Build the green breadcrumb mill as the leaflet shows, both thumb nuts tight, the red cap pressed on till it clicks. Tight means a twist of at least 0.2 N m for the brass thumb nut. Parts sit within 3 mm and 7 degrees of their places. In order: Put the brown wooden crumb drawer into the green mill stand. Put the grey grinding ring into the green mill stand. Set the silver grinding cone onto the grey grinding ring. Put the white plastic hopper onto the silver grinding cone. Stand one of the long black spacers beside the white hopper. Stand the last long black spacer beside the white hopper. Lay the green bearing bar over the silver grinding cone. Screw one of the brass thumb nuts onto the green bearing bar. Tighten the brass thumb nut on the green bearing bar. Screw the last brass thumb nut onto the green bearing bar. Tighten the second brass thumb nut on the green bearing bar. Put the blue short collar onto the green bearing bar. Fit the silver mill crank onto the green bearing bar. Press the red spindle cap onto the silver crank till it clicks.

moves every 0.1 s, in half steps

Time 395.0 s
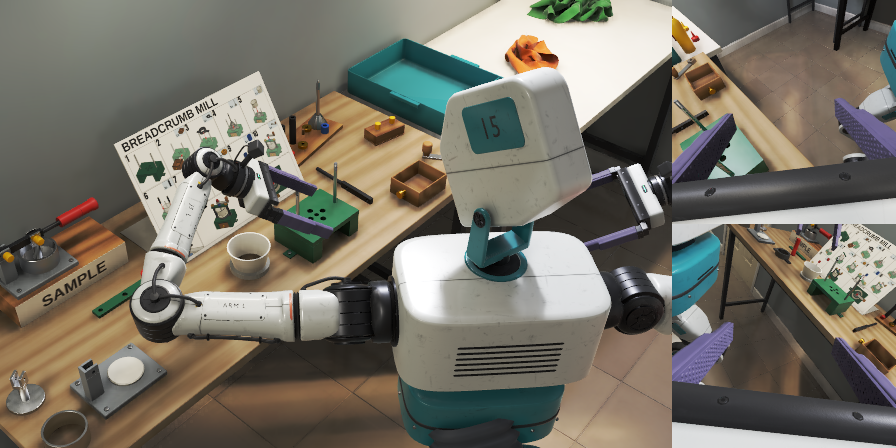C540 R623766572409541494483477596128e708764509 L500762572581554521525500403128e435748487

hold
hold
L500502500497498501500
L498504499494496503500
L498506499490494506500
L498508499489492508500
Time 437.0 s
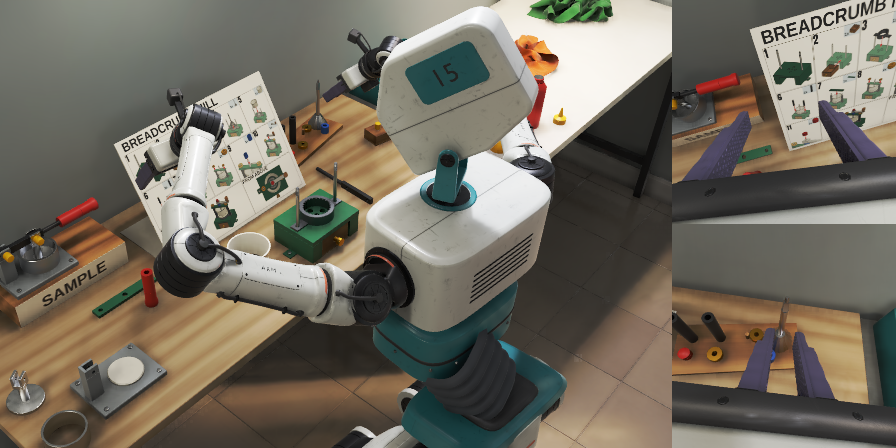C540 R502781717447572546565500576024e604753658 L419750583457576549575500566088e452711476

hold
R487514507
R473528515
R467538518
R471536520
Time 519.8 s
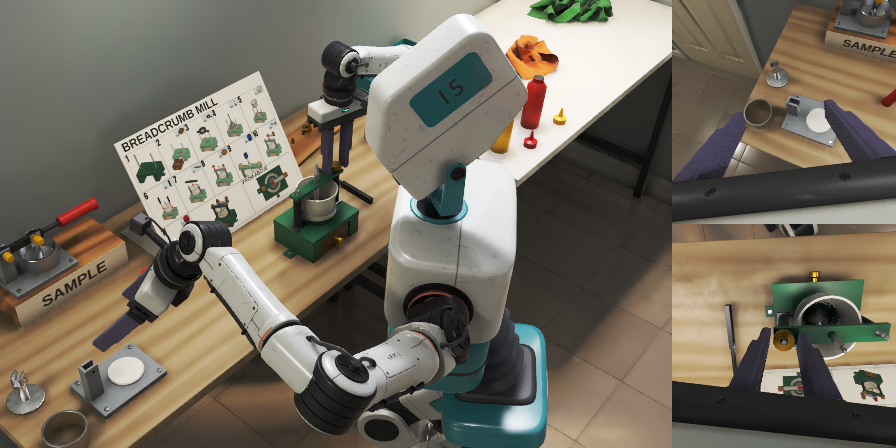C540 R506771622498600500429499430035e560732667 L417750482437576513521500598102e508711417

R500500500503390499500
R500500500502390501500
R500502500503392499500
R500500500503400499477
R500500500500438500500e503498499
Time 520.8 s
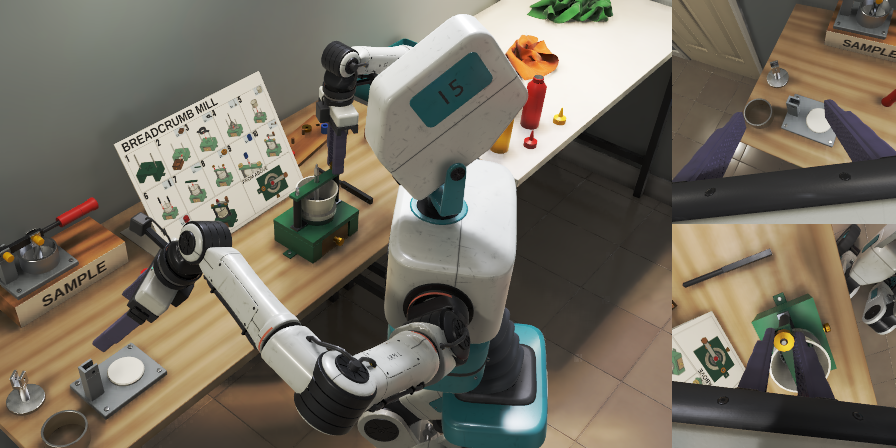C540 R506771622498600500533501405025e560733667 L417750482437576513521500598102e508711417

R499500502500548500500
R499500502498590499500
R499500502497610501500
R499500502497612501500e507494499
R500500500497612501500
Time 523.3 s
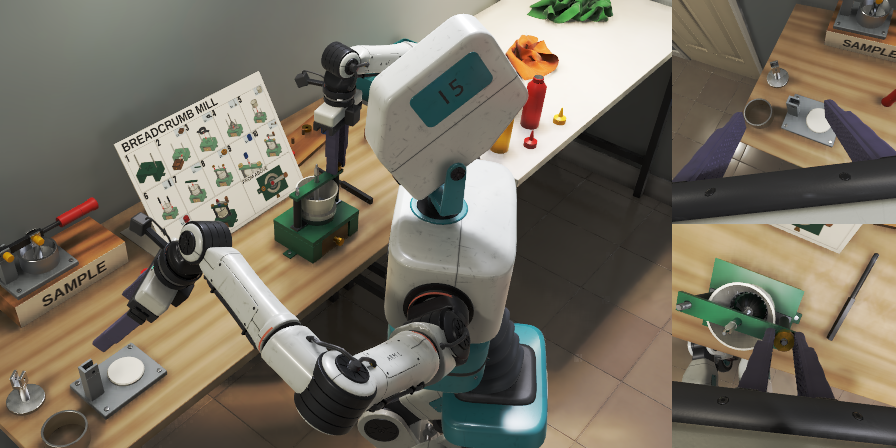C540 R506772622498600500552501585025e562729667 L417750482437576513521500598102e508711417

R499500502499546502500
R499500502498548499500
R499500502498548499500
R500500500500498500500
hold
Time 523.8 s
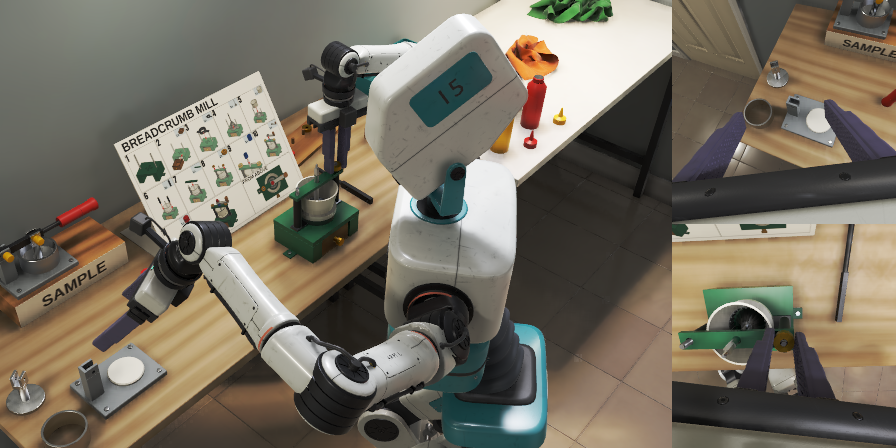C540 R506772622498600500574501567025e562730667 L417750482437576513521500598102e508711417

hold
hold
hold
R500500500500508500500
R500500500500514500500
R500500500500512500500
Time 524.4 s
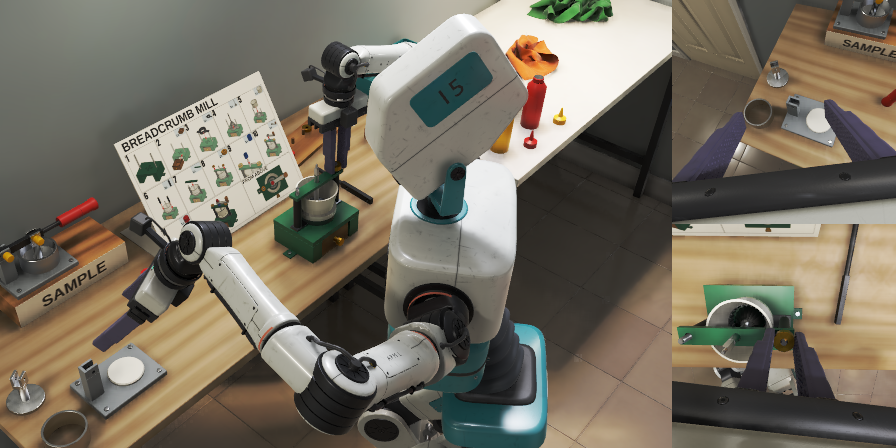C540 R506772622498600500575501566025e562730667 L417750482437576513521500598102e508711417

hold
hold
R500500500500502500510
hold
hold
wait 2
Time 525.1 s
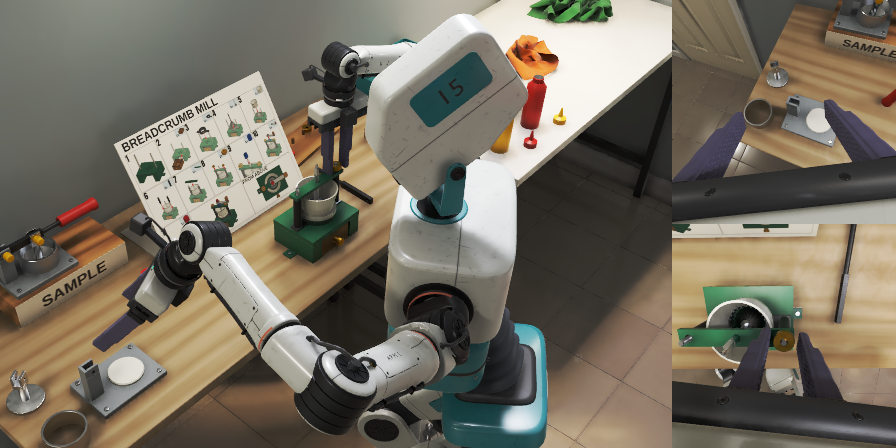C540 R506772622498600500576501565035e562730667 L417750482437576513521500598102e508711417

hold
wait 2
R499470506500498500500
R497446519500494500500
R488466555500476500500
R479502596500458500500
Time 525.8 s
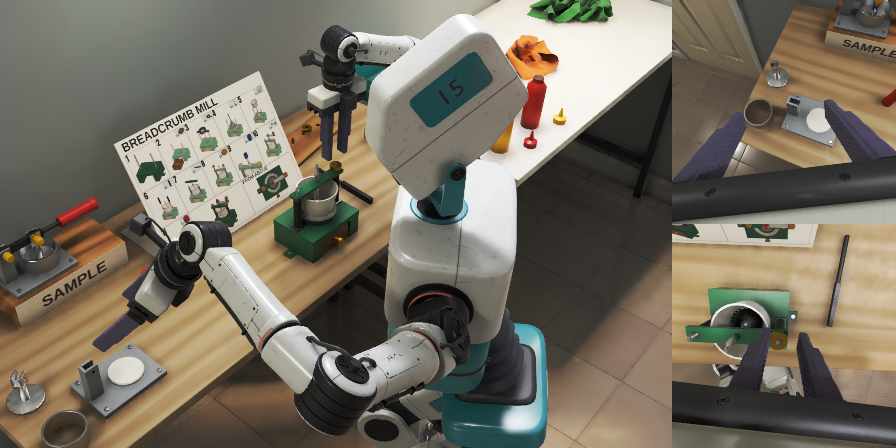C540 R505764628498600500570501571035e562729667 L417750482437576514521500598102e508711417

R475526616500450500500
R473532620501448498503
R475534621503448499500
R475534621504450502500e511510501
R475534621504450502500
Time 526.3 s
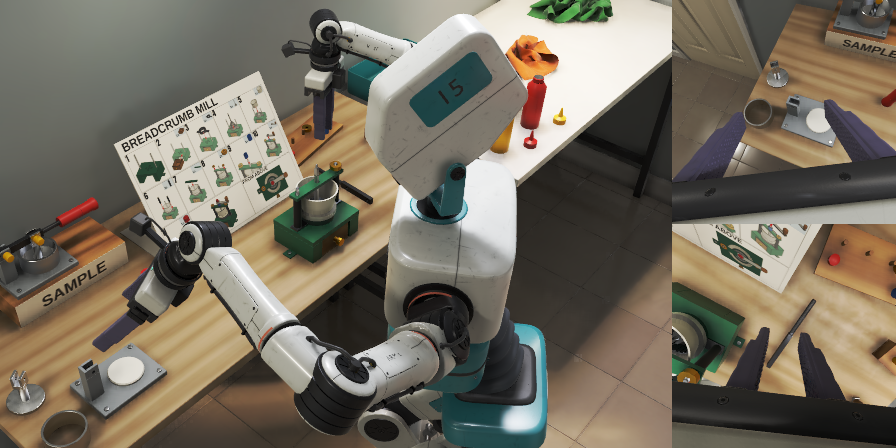C540 R498772660499600498529502596038e566737668 L417750482437576513521500598102e508711417

R473532620504448502500
R473536620503448499500
R475536621504448500500
R475534621504448500500
R474534618504450500503
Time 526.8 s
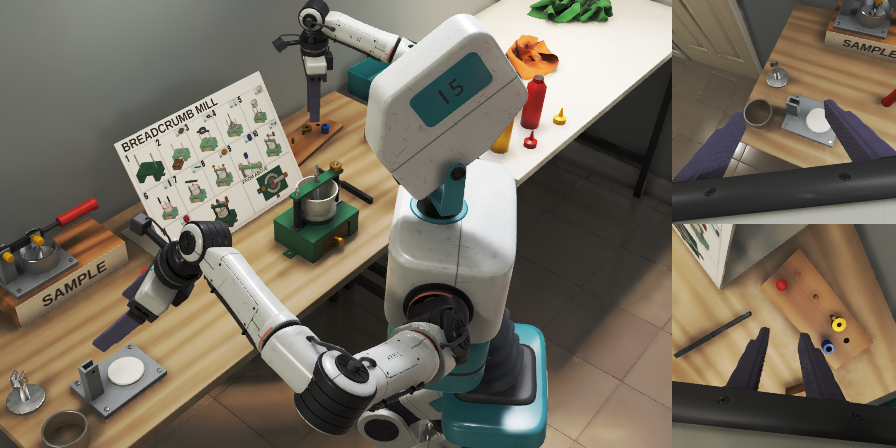C540 R491781693500600498480502598038e558734667 L417750482437576513521500598102e508711417

R476538606504456502500
R480540590504462502500
R485544569504472500500
R489550540504484500500
R495544518
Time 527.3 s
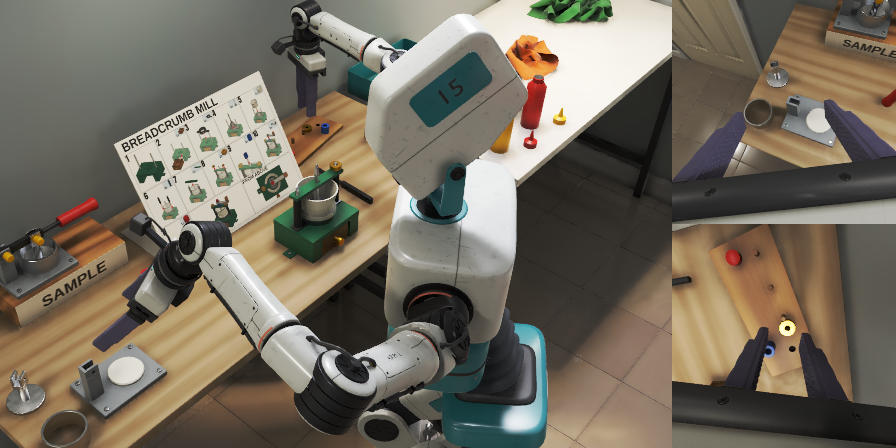C540 R487793714500600499452501587041e541734664 L417750482437576513521500598102e508711417

R499524506
hold
hold
hold
R500518500500498500500
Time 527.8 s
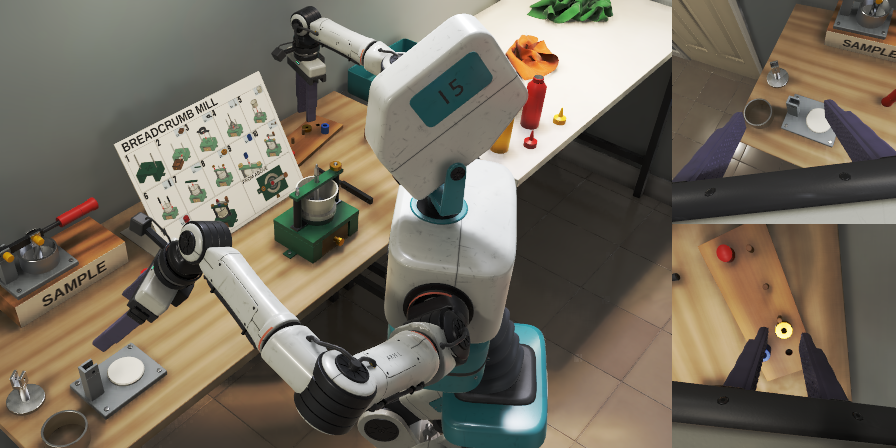C540 R486796715500600500451500587041e541736664 L417750482437576513521500598102e508711417

R500536500
R500542500
R500538500
R500530500
R500522500
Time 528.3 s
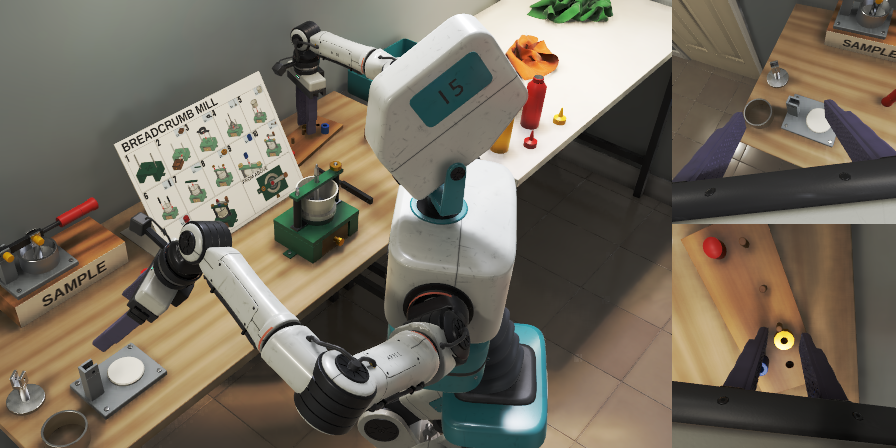C540 R486806714500600500450500587041e543739665 L417750482437576513521500598102e508711417

R500512500
hold
hold
R500500500500500500472
hold
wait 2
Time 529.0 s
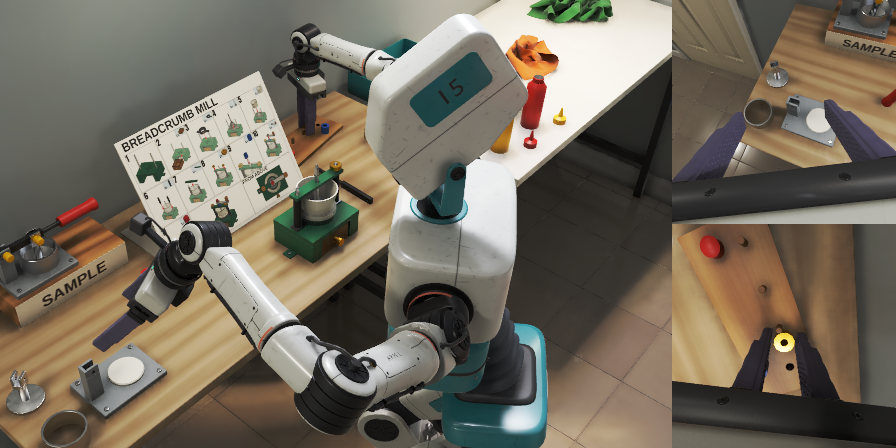C540 R486807714500600500450500587025e543740665 L417750482437576513521500598102e508711417

hold
hold
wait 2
R500468500
R500434500e495468493
R498404499
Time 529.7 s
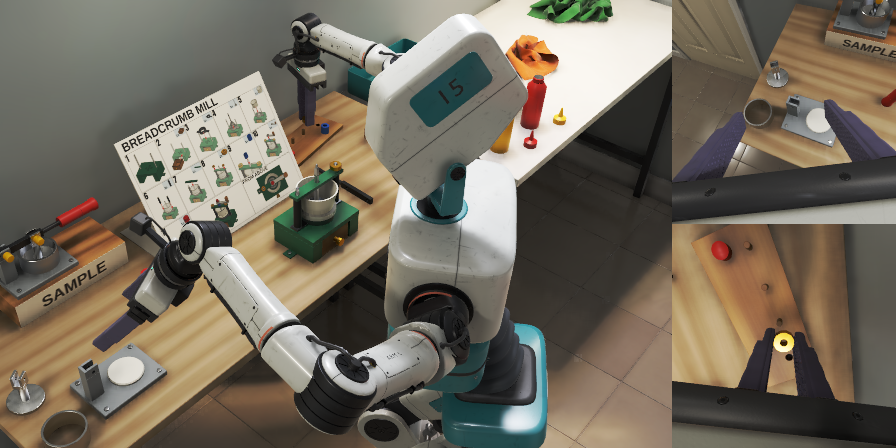C540 R487798715500600500450500587025e543737665 L417750482437576513521500598102e508711417

R499386497500498500500
R499384481501488498500
R501394462501476498500
R501426436501460498500
R502462421498450499500
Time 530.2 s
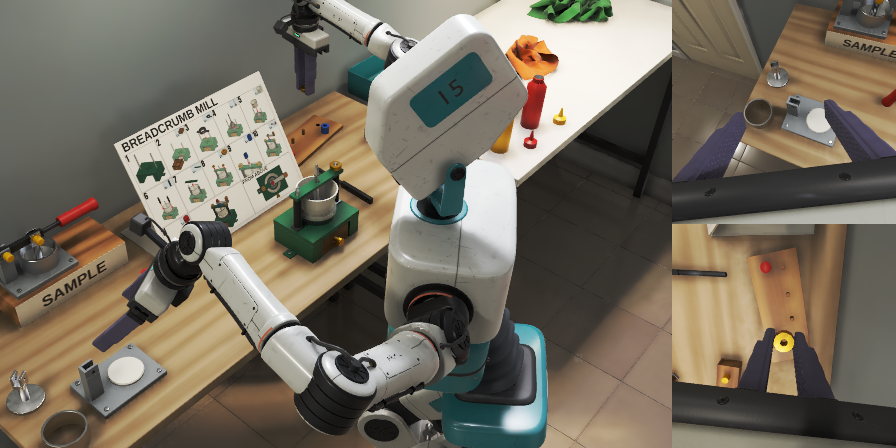C540 R486771704500600501431499573025e544726663 L417750482437576513521500598102e508711417

R502480410498440499500
R501486391498430499500
R500490379498422499500
R501494375496420498500
R501494375495420497500e511498501
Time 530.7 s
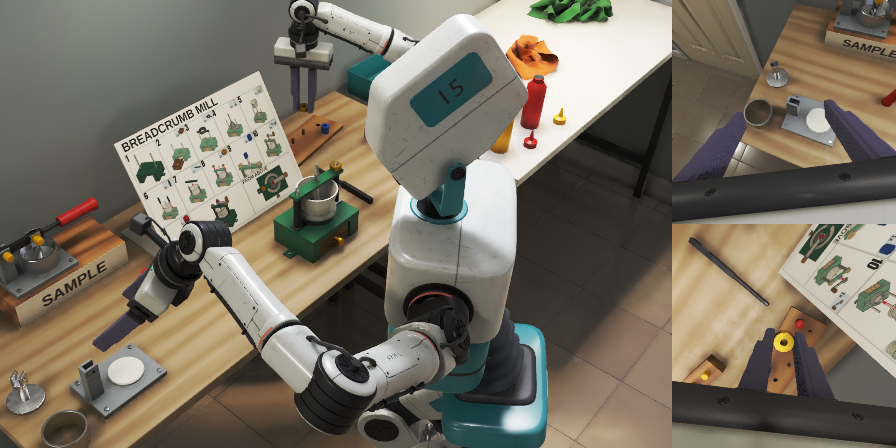C540 R486768673500600502401500511025e555729666 L417750482437576513521500598102e508711417

R501494373496420498500e504488497
R500494372496418498500
R499494374496418498500
R499492374496420498500
R501492375496420498500
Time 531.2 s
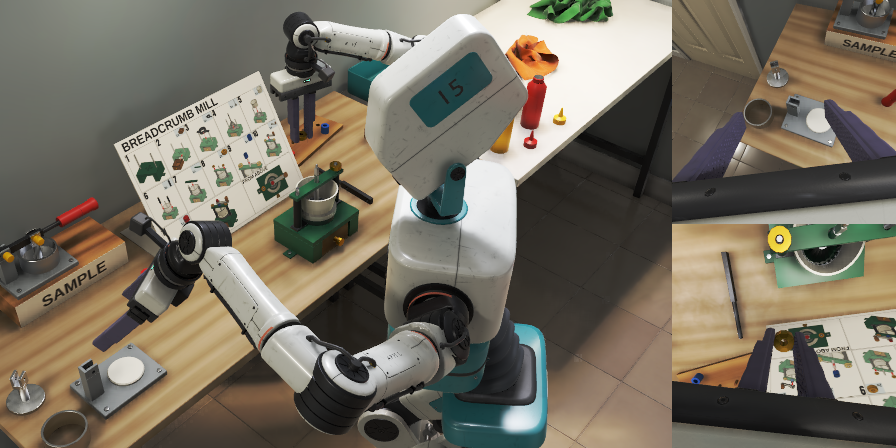C540 R487765639500600502421501439025e553725664 L417750482437576513521500598102e507711417

R500494372496418498500e462470481
R500494372496418498500e456464476
R499492374496420498500e450464470
R500494376496422498500e446466466
R499500394496434498500e449474468
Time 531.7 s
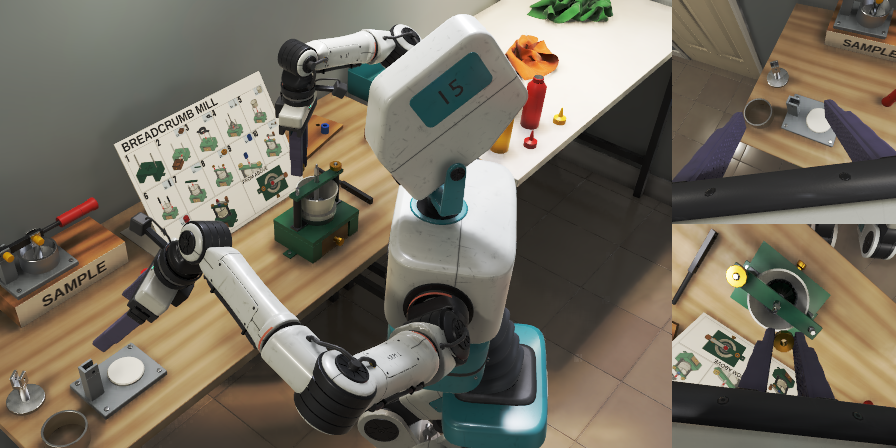C540 R487763606500600502485502401025e540715657 L417750482437576513521500598102e508711417

R499514431496456500500
R500520463496478500500
R501514487497492501500
R500504496
hold
hold
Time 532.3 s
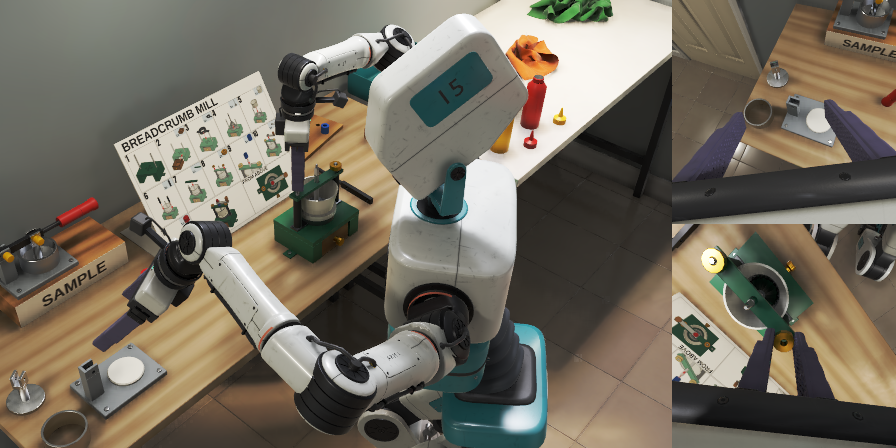C540 R487766599499600500500500400025e535714654 L417750482437576513521500598102e508711417

R499502497
R499504497
R499502497501500498500
hold
hold
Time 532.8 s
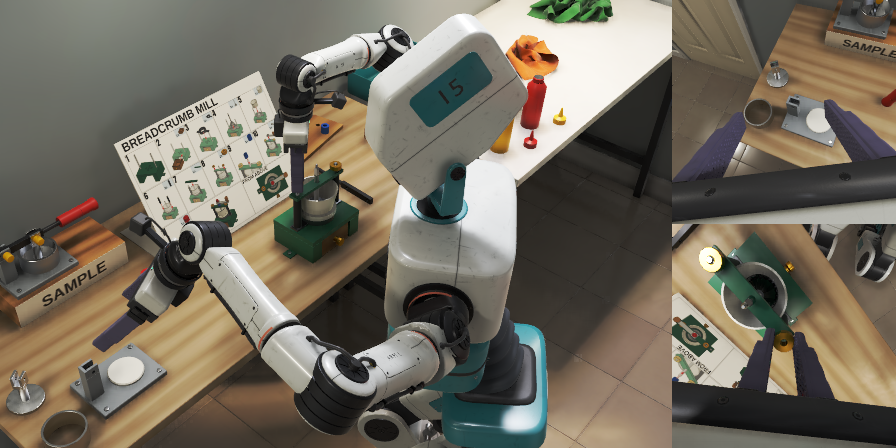C540 R487766598500600500500500400025e534714654 L417750482437576513521500598102e508711417

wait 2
R500502500
R502502501499502502500
R502506501
R500508500
R500510500
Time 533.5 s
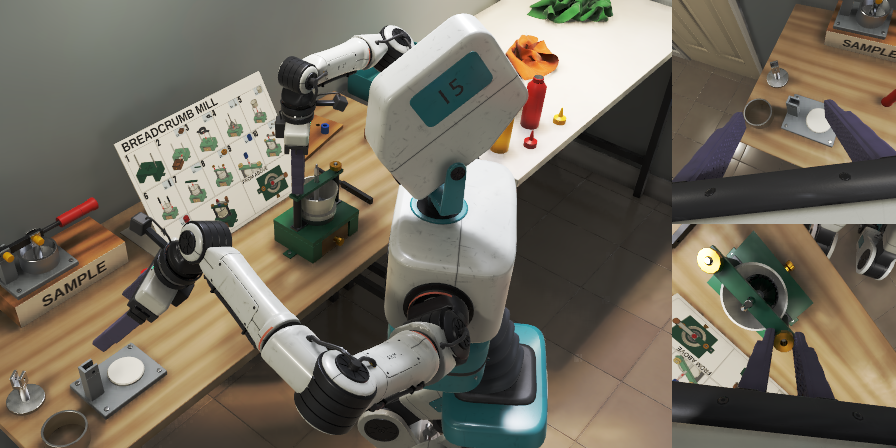C540 R487768598499600500499500400025e535715654 L417750482437576513521500598102e508711417

R500512500
R500512500
R500510500
R500506500
hold
hold
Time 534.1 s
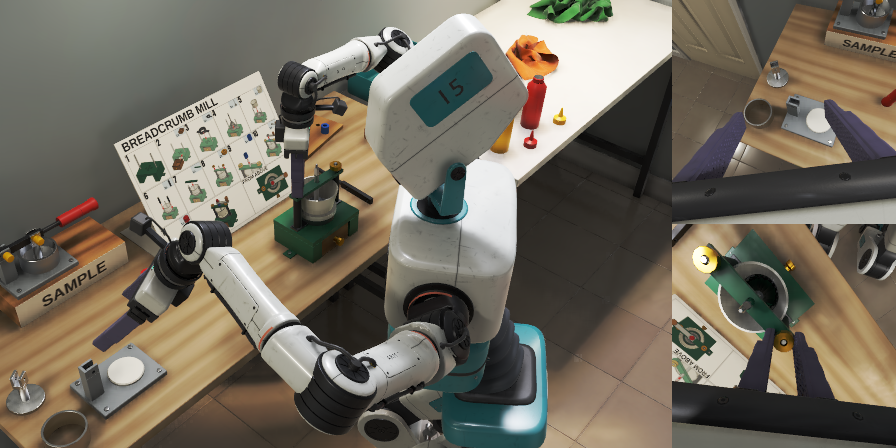C540 R486770598499600500499500400025e534716655 L417750482437576513521500598102e508711417

R501504498498544499506
R501504498498590499500e511484497
R501504498498606499500
R503504499498608499500
R502504501498610499500e511484497
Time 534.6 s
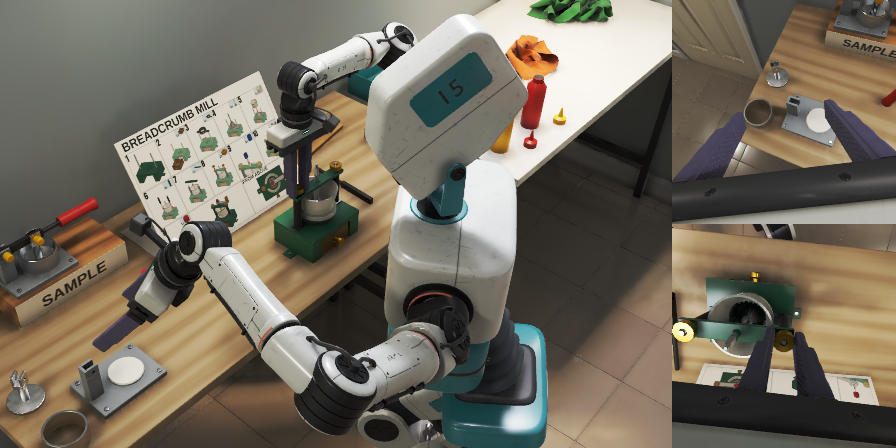C540 R486770598500600500424500435025e536713654 L417750482437576513521500598102e508711417

R502502501500608500500
R502502501500608500500
R502502501500608500500e513480493
R502502501500608500500
R504502502498608499500e512480491
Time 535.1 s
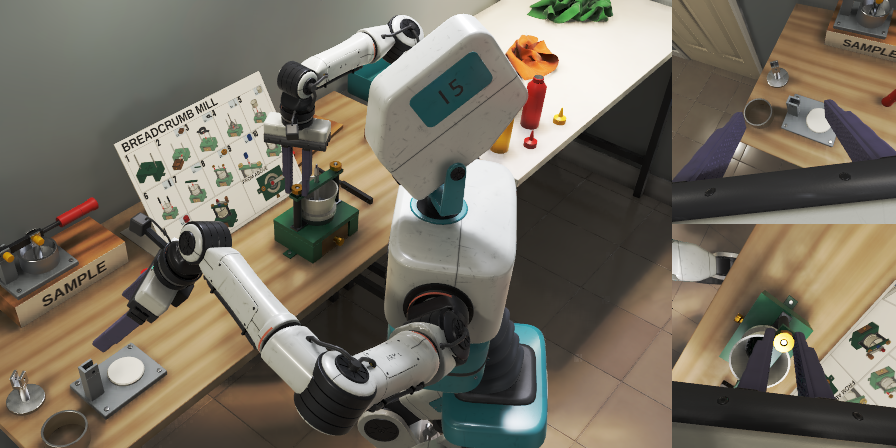C540 R486770598499600500405499531025e539708652 L417750482437576513521500598102e508711417

R504502500498610499500
R504502500501610498500e511476488
R504502500501608498500e505484491
R504502500499608497500
R504502500499608497500e500500500
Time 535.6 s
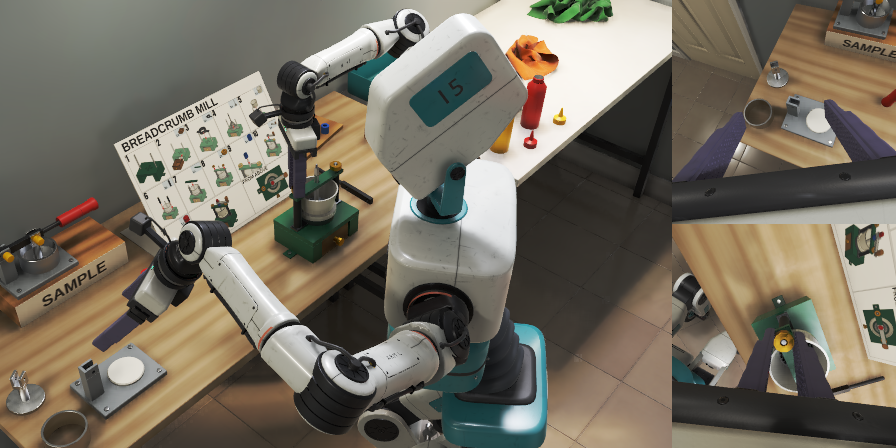C540 R486770598499600500479500598025e542703650 L417750482437576513521500598102e508711417

R504502500499608497500
R505502498498608499500e499502502
R505502498500608500500
R505502498499608497500e500502500
R505502498499608497500
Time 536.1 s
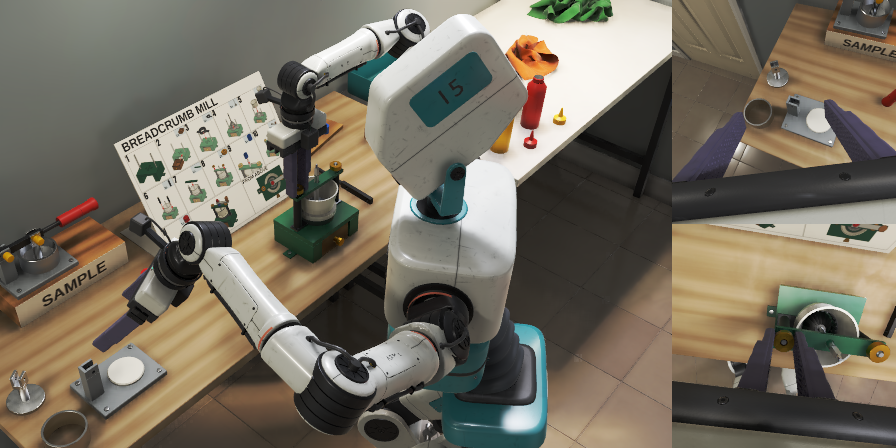C540 R486770599499600500573501569025e542703650 L417750482437576513521500598102e508711417

R505502498498608499500e499502502
R504502497498608499500
R504502497498608499500e501496498
R504502497498602499510e497504501
R504502497498564499500
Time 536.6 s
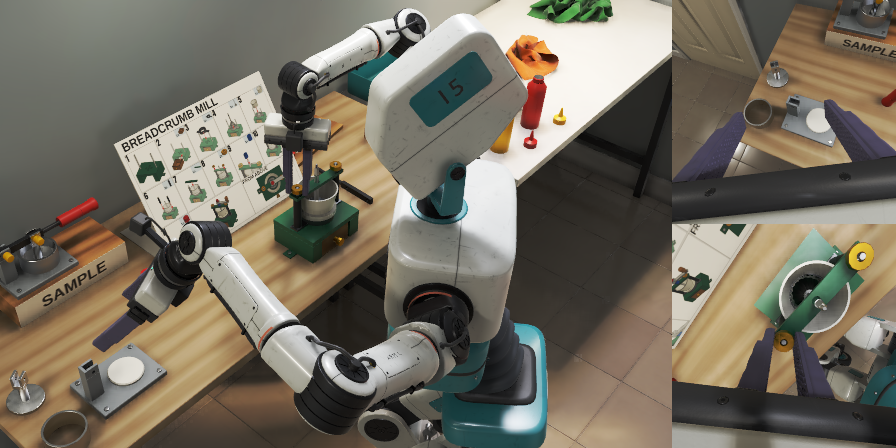C540 R486770599499600500598501480025e542703650 L417750482437576513521500598102e508711417

hold
hold
R500500500501492498500
R500500500501450498500
R500500500500406500500
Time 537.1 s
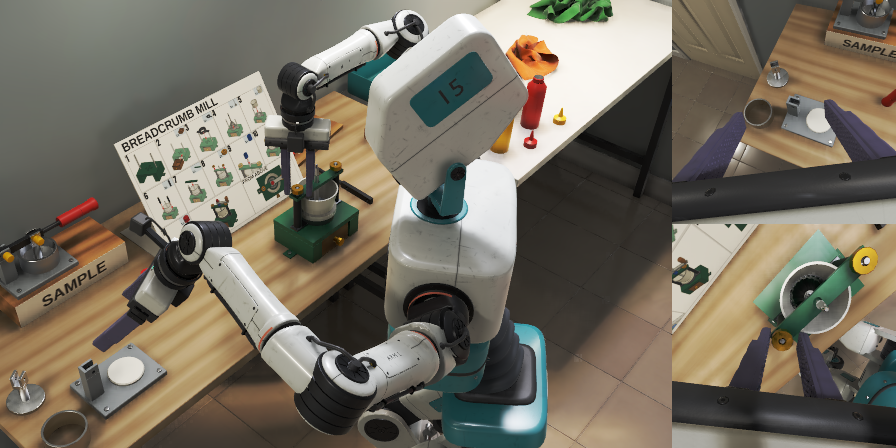C540 R487771598500600500600500502035e541704650 L417750482437576513521500598102e508711417

R499500502500388500500
R499500502500384500500e490522510
R500500500500384500500
R500500500500384500500
R500502500500384500500e492518507
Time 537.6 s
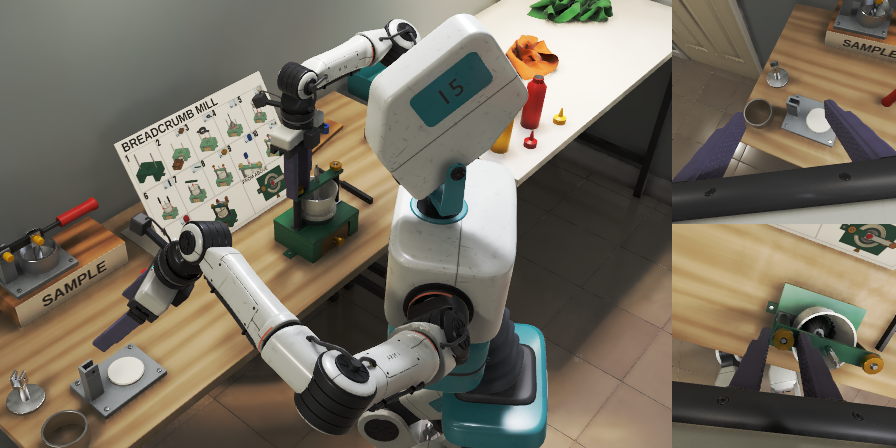C540 R487771598500600500542500591035e538711653 L417750482437576513521500598102e508711417

R500500500500384500500
R500500500500384500500
R500500500500384500500e492518507
R500500500500384500500
R500500500500384500500
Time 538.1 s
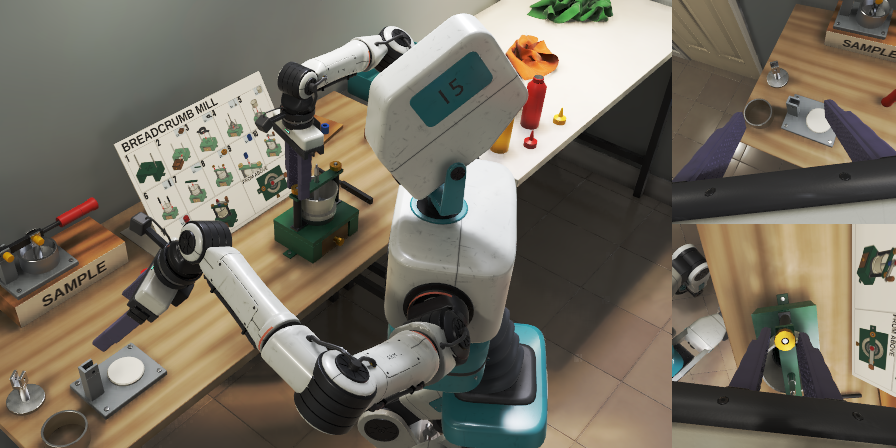C540 R487771598500600500437500577035e535716655 L417750482437576513521500598102e508711417

R500502500500384500500e494514503
R500500500500384500500
R500500500500384500500
R500500500500384500500
R500500500500384500500e493512501
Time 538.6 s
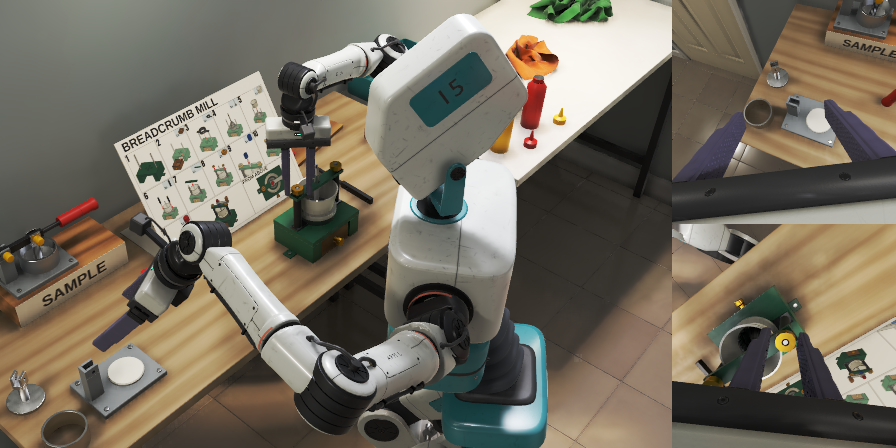C540 R487771598500600500403500477035e532721656 L417750482437576513521500598102e508711417

R500500500500384500500
R500500500502382501500
R500502500502382501500e491512500
R500500500500384500500
R500500500500384500500
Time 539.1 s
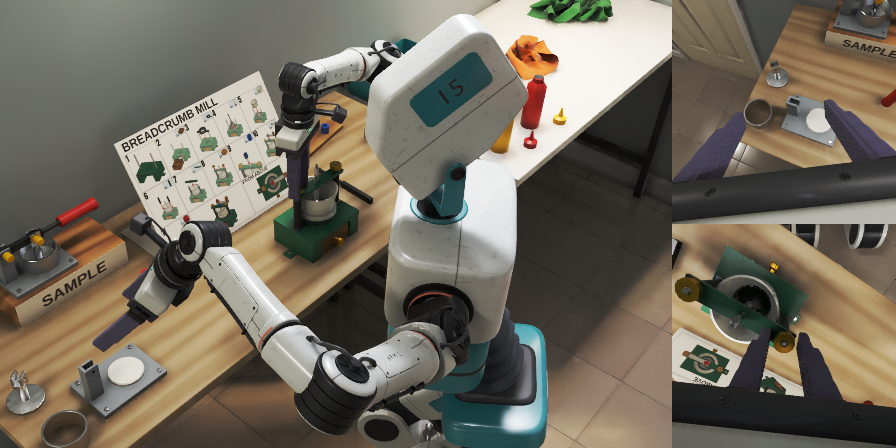C540 R487771598499600499479499402035e530725656 L417750482437576513521500598102e508711417

R500500500500384500500e491514500
R500500500502392501487
R500500500502434501500
R500502500501478498500
R500500500
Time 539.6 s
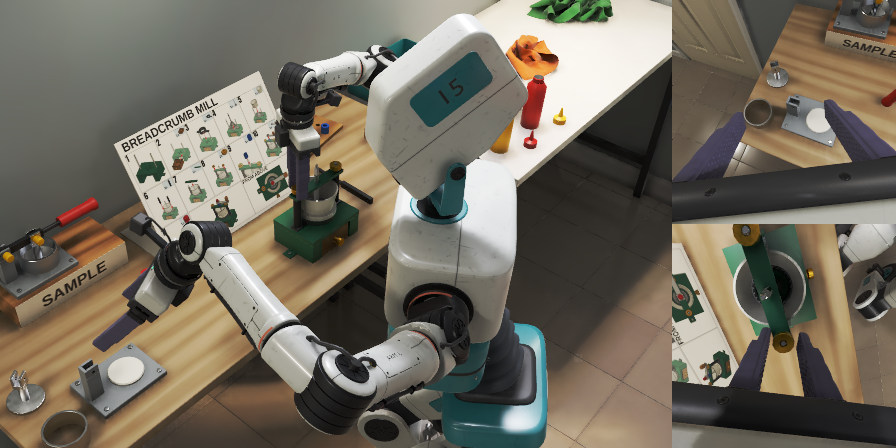C540 R487771599500600500541500409028e529728656 L417750482437576513521500598102e508711417

R500500500500500500500
R501500498
R501500498500508500500
R501500498500550500494
R501500498500594500500e509484500
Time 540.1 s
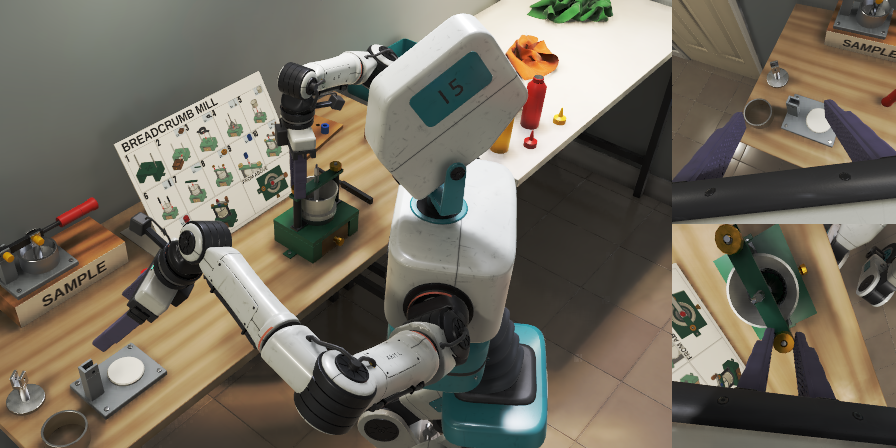C540 R487771598500600500515500401026e529727656 L417750482437576513521500598102e508711417

R501500498500614500500
R500500500500616500500
R500500500498616499500e512482500
R502500501498616499500
R502500501500616500500
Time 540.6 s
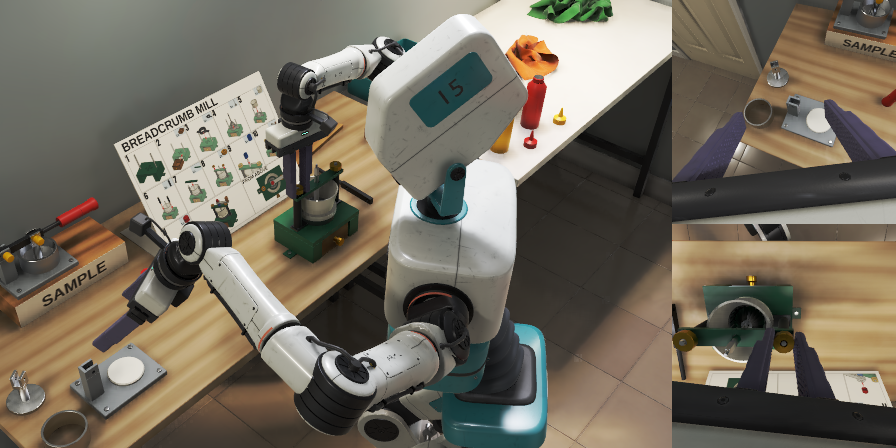C540 R486771598500600500418500443026e531722656 L417750482437576513521500598102e508711417

R502500501500616500500
R502500501500616500500e512482500
R504500502500618500500
R504500502500618500500
R504500502501616498500e511482497
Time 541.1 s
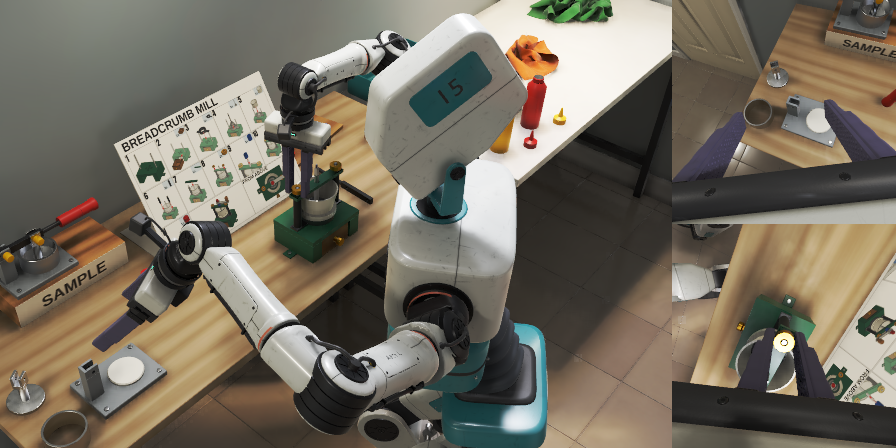C540 R486771598499600500413499549025e534719656 L417750482437576513521500598102e508711417

R504500500498616499500
R504500500500616500500
R504500500499616497500e510478494
R504500500499616497500
R504500500500616500500
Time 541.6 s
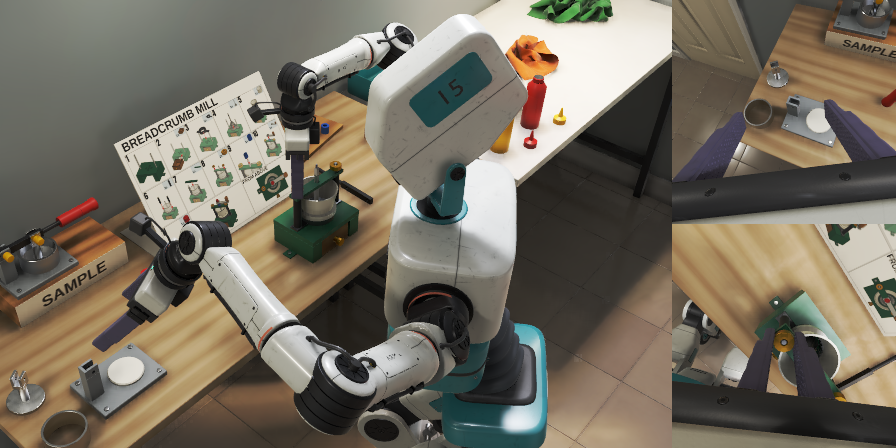C540 R486771598499600500506500600025e536713654 L417750482437576513521500598102e508711417

R504500500500616500500
R504500500499616497500e511478492
R504500500499616497500
R504500500500616500500
R504500500500616500500e512476491
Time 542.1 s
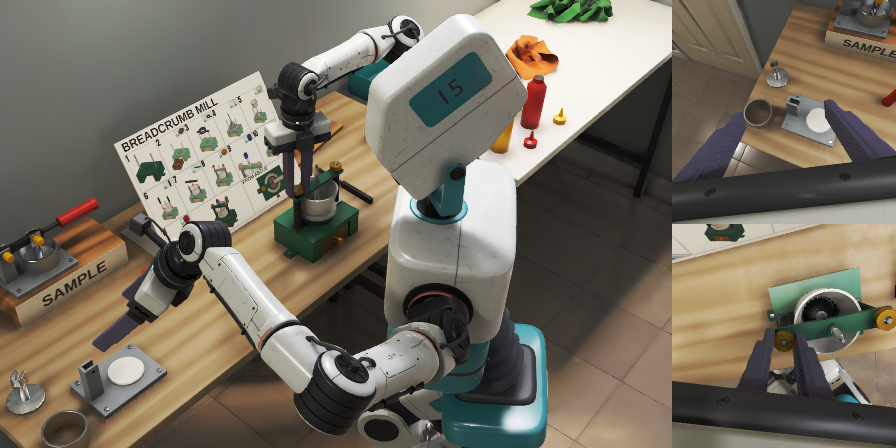C540 R486771598499600500593501538025e539708652 L417750482437576513521500598102e508711417

R504500500499616497500
R504500500499608497500
R504500500499566497500
R504500500501522498500
hold
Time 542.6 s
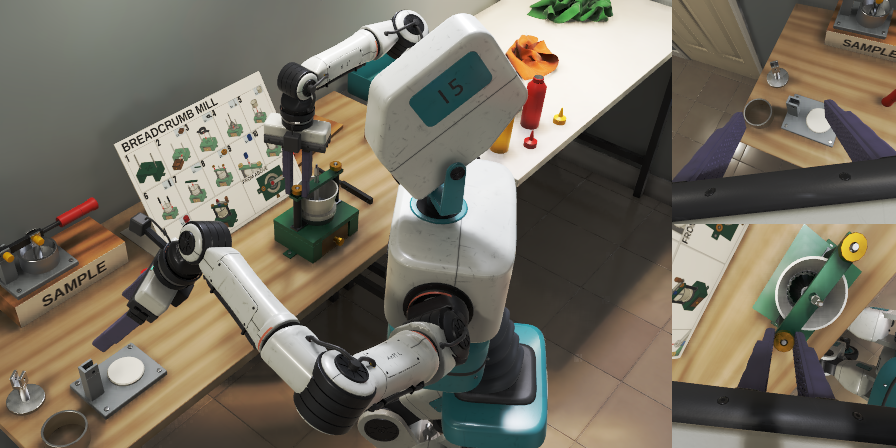C540 R486771598499600500597501475025e541704651 L417750482437576513521500598102e508711417

hold
R500500500500500500500
hold
hold
hold
R500500500500500500510
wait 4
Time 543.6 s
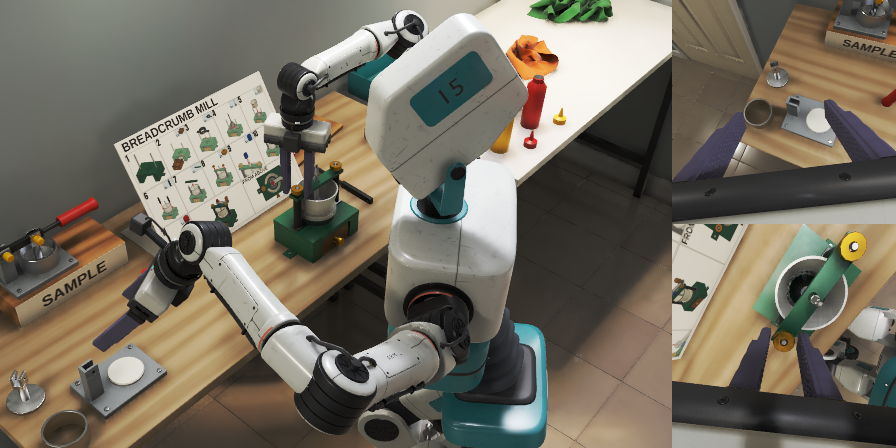C540 R486771598499600500597501475035e541704650 L417750482437576513521500598102e508711417

hold
R502500501500496500500
R503500499500458500500
R503500499500412500500
R500500500500388500500
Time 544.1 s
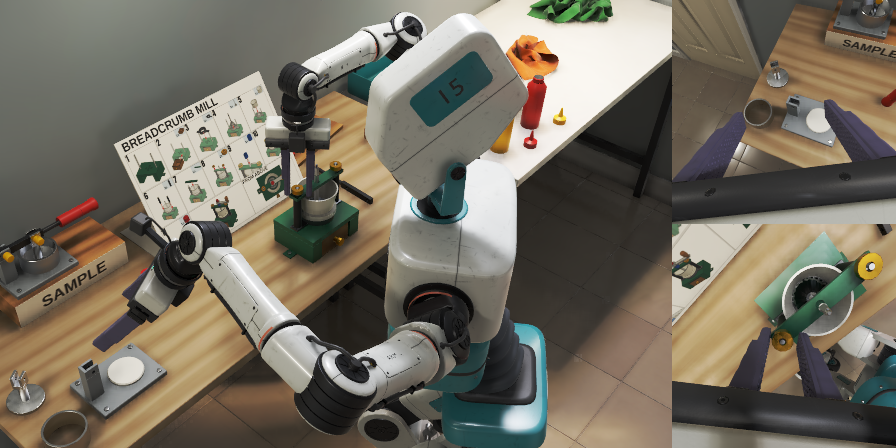C540 R487771598499600500600501508035e540706652 L417750482437576513521500598102e508711417

R500500500500384500500e489518508
R500500500502384501500
R500500500502384501500
R500500500500384500500e492520507
R500500500500384500500
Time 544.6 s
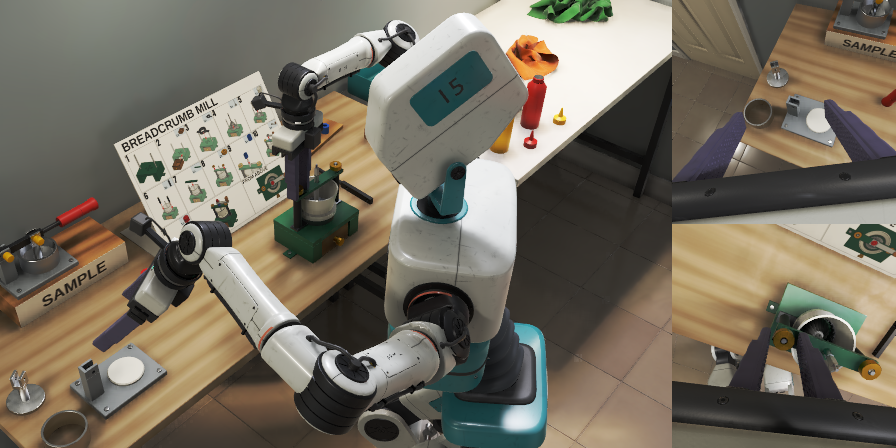C540 R487771598500600500536500593035e537712654 L417750482437576513521500598102e508711417

R500500500500384500500
R500500500500384500500e491516504
R500500500500384500500
R500500500502384501500
R500500500502384501500e492514502
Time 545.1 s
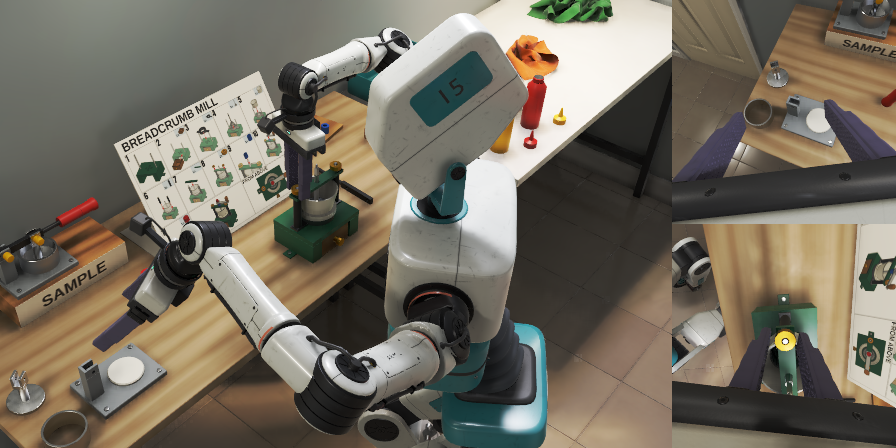C540 R487771598499600500432500573035e534717655 L417750482437576513521500598102e508711417

R500500500500384500500
R500500500500384500500
R500502500500384500500e492516502
R500500500501384498500
R500500500502384501500e491512500
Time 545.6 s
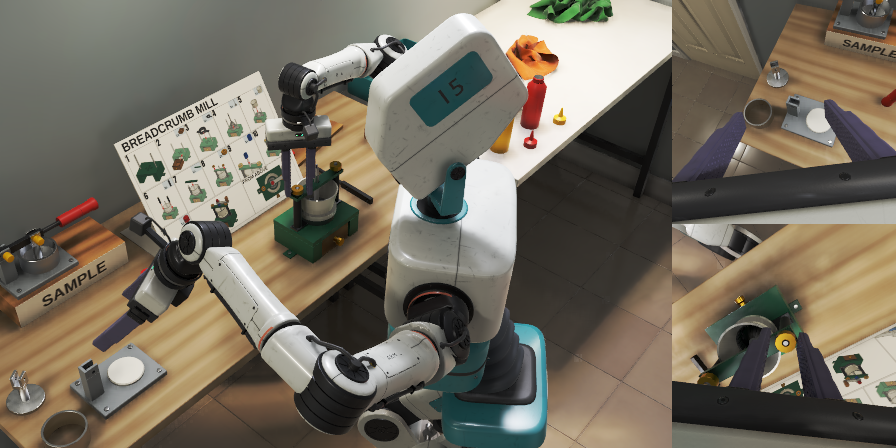C540 R487771598500600500405500470035e532722656 L417750482437576513521500598102e508711417

R500500500502384501500
R500500500500384500500
R500500500501382498500e493512501
R500500500503384499500
R500500500500384500500
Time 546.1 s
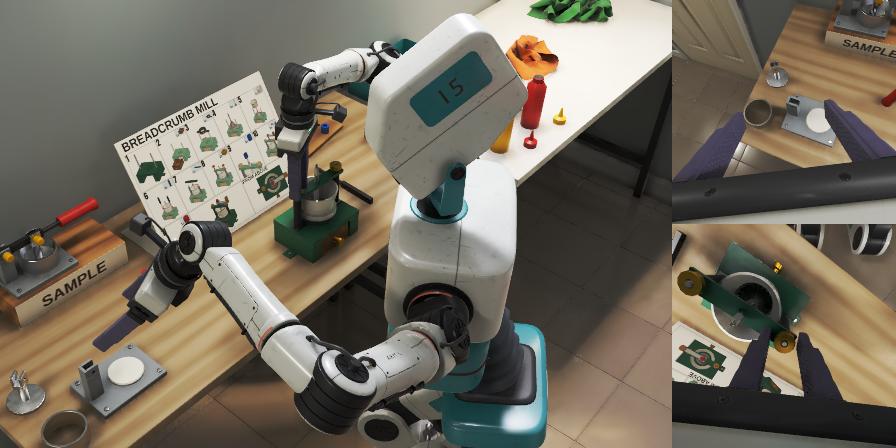C540 R487771598500600500485500401035e529726656 L417750482437576513521500598102e508711417

R500502500500386500487e495514502
R500500500500424500500
R500498500500472500500
R500500500
R500502500500500500500
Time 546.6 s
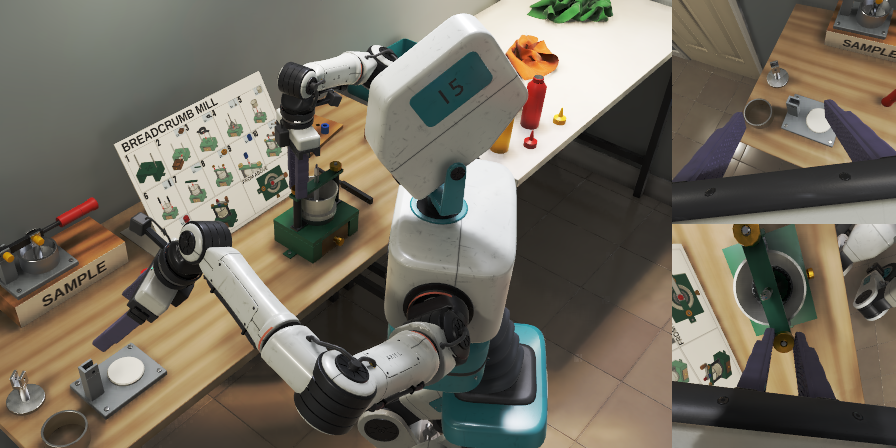C540 R487771599500600499541500409026e529728656 L417750482437576513521500598102e508711417

hold
R501502498500504500500
R501502498500540500494
R501502498500586500500
R501502498500612500500e509484500
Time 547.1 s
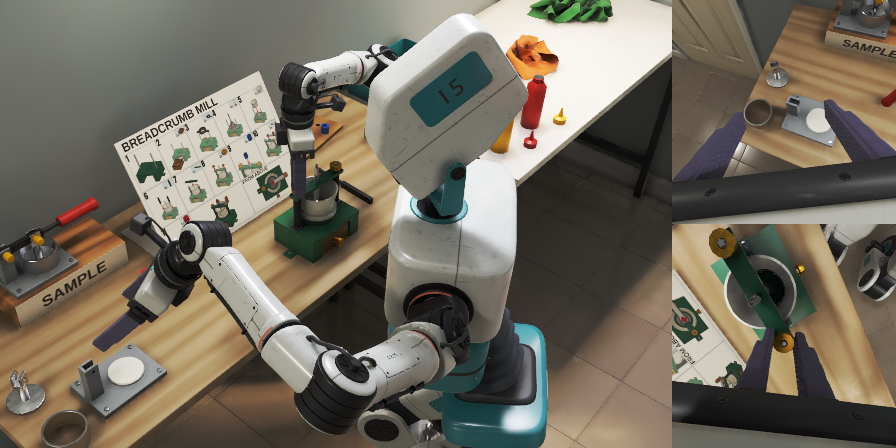C540 R487771598499600500510500400025e529727656 L417750482437576513521500598102e508711417

R500502500498618499500
R500502500498616499500
R500502500500616500500e511484501
R502502501500616500500
R502502501500616500500
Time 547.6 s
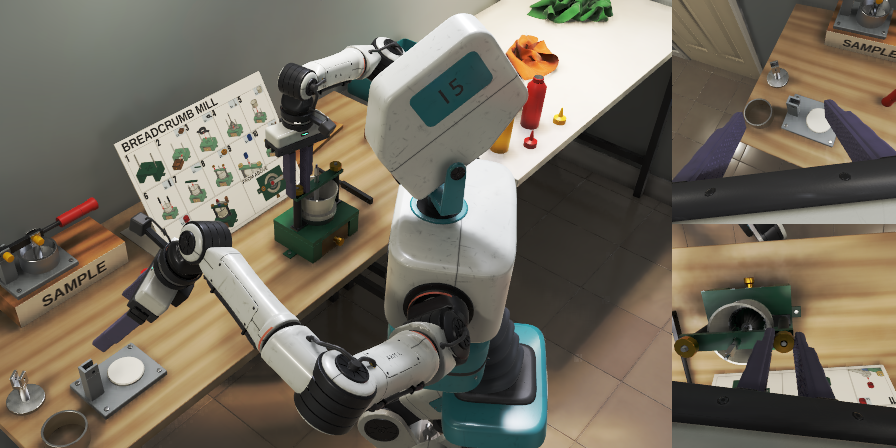C540 R486771598499600500414499448025e531722656 L417750482437576513521500598102e508711417

R502502501498616499500e512484500
R504502502498618499500
R504502502500618500500
R504502502501616498500e509480496
R504502500499616497500
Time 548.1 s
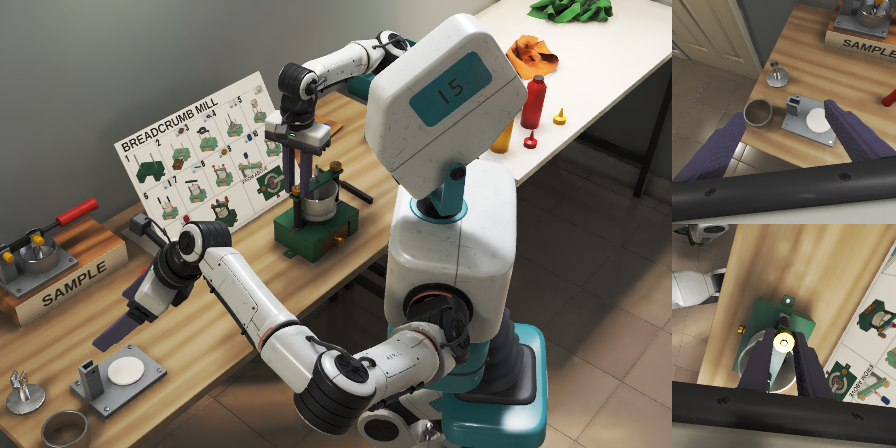C540 R486771598499600500416499555025e534718655 L417750482437576513521500598102e508711417

R504502500498616499500
R504502500498616499500e511482497
R504502500499616497500
R504502500499616497500
R504502500498616499500e512482495
